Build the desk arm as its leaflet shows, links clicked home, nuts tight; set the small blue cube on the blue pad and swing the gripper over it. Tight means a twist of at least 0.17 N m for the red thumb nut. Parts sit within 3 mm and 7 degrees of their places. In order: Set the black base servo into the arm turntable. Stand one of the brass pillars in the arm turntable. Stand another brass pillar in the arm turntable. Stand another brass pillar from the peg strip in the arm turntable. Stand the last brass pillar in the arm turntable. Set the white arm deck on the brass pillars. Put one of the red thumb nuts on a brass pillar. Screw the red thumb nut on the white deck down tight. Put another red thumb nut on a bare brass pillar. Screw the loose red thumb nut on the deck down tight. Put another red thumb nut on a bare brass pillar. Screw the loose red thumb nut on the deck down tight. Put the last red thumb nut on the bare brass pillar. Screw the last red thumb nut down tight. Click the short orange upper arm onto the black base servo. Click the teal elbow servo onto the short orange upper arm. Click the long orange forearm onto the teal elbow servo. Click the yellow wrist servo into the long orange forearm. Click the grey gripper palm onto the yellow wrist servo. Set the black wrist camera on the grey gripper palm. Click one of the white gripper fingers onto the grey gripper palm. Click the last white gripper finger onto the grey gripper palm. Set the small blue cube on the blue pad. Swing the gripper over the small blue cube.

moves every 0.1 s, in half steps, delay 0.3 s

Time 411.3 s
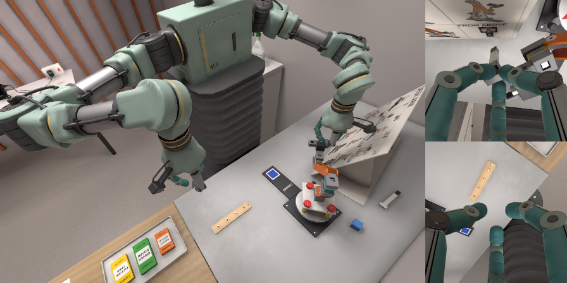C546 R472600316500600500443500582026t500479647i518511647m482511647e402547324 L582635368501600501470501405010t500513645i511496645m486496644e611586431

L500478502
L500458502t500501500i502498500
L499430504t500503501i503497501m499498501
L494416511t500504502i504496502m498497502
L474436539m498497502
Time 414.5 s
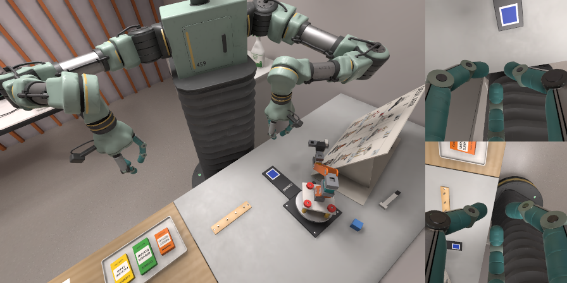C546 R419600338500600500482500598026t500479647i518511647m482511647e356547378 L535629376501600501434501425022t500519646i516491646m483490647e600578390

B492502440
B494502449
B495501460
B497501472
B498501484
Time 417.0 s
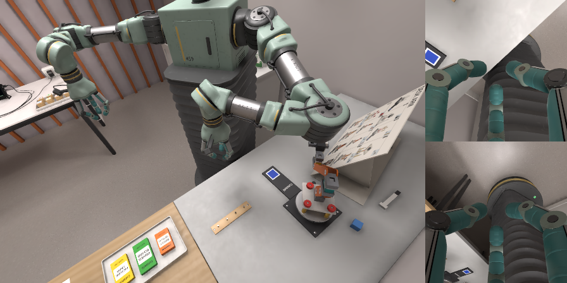C546 R369600402500600500543500590026t500479647i518511647m482511647e342547467 L487630357502600500407502464030t500523646i520489646m480489647e554578339

L549520351498396502500
L549520351498394500500
L553518361496394501500e515502507
L557516374496392501500
L566514397496388501500
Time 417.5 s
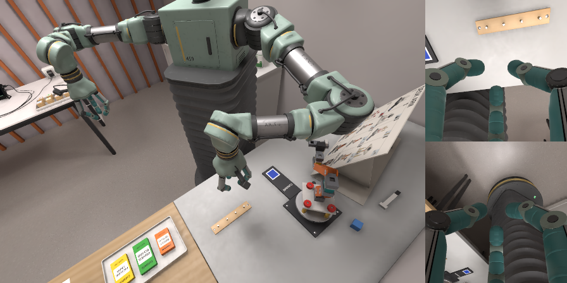C546 R369600402500600500543500590026t500479647i518511647m482511647e342547467 L497634327501600501455501411032t500524646i521488646m479488647e565576342

L571512417498386500500
L574510436498386500500
L577508450498386500500
L579506462498386500500
L582506472498384500500
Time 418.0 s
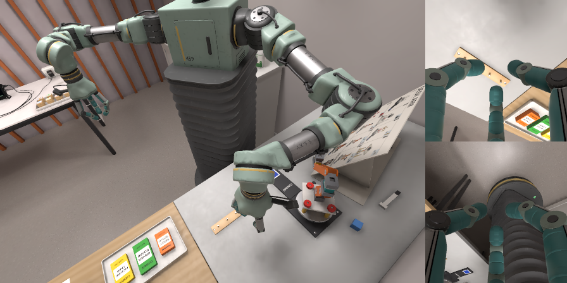C546 R369600402500600500543500590026t500479647i518511647m482511647e342547467 L511638304501600501537500407032t500524646i521488646m479488647e570575344

L584504479498384500500
L584504483498384500500
L585502485500386500500
L585500487500386500500
L583498490500386500500
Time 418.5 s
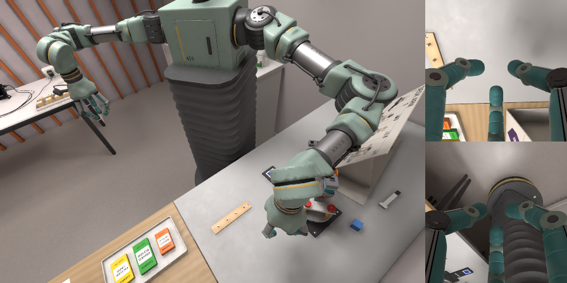C546 R369600402500600500543500590026t500479647i518511647m482511647e342547467 L529640298500600500595500468032t500524646i521488646m479488647e578571348

L583496490500384500500
L583494490500384500500
L584492492500384500500
L584492494500384500500
L584490494500384500500
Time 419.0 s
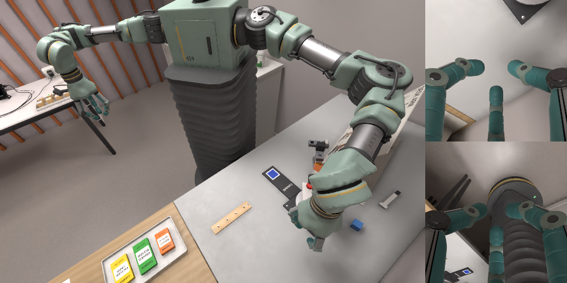C546 R370600402500600500543500590026t500479647i518511647m482511647e342547467 L547640295500600500586500551032t500524646i521488646m479488647e586568353

L584490496500384500500
L584488496498384500500
L587490501500386500500
L592492504500386500500
L602496513500386500500
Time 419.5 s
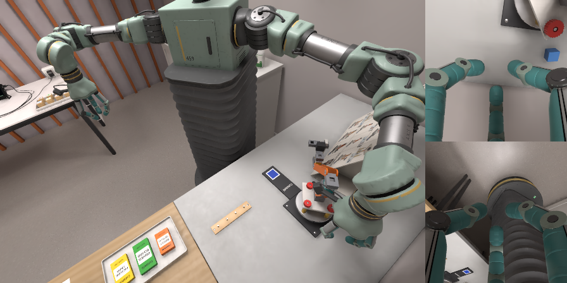C546 R370600402500600500543500590026t500479647i518511647m482511647e342547467 L566639293500600500515500599032t500524646i521488646m479488647e593565357

L612504523500388500500
L623514542500400498500
L630524559500414498500
L629536575500440500500
L624544586498462500500
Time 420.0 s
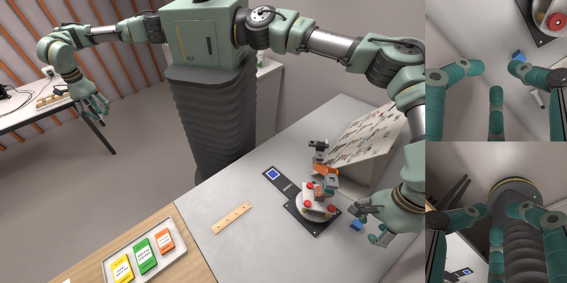C546 R370600402500600500543500590026t500479647i518511647m482511647e342547467 L588639297500600500437500577032t500524646i521488646m479488647e600562364

L620550595498480500500
L616550598500488500500
L616550598500490500500
L614550596500490500500
L609548589500490500500
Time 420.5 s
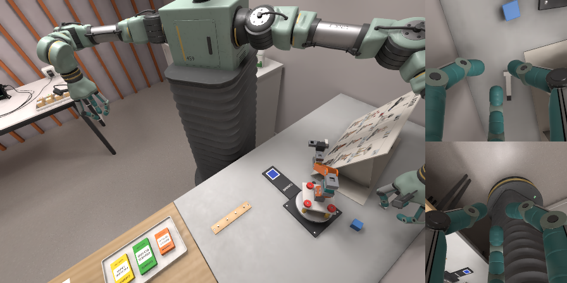C546 R370600402500600500544500590026t500479647i518511647m482511647e342547467 L615649315500600500416500554032t500524646i521488646m479488647e609557377

L597542581500492498500
L578532564500494498500
L555522549500496498500
L531512529500496500500
hold
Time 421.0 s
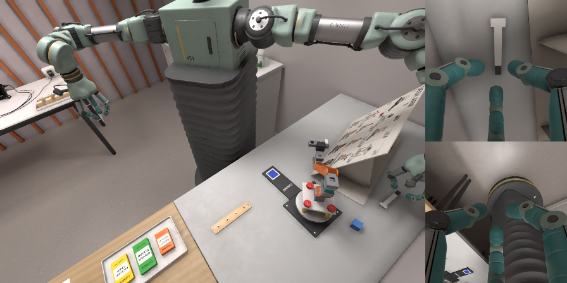C546 R370600402500600500543500590026t500479647i518511647m482511647e342547466 L637660333500600500413500549032t500524646i521488646m479488647e612556382

hold
hold
hold
hold
hold
L494496503
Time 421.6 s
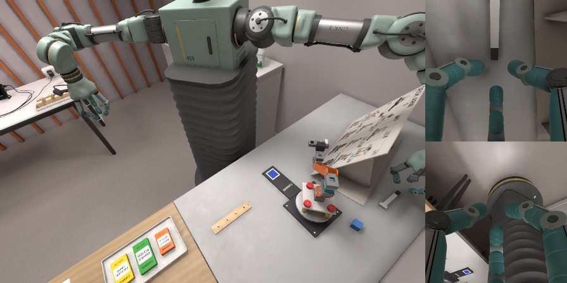C546 R370600402500600500543500590026t500479647i518511647m482511647e342547466 L641662337500600500412500547032t500524646i521488646m479488647e612557381

hold
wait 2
L500516500498502500500
L502536498
L501552496
L502554498500502498500
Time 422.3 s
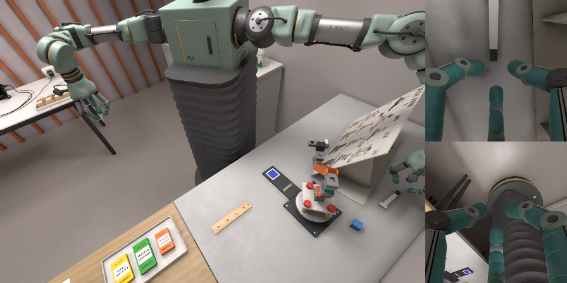C546 R370600402500600500543500590026t500479647i518511647m482511647e342547466 L641662337500600500412500547032t500524646i521488646m479488647e612557381

L500550500
L500544502t500496500i497501500m504502500
L500528502500500500500t500495500i496502500
Lm504502500
Lt500496500i496502500m504502500
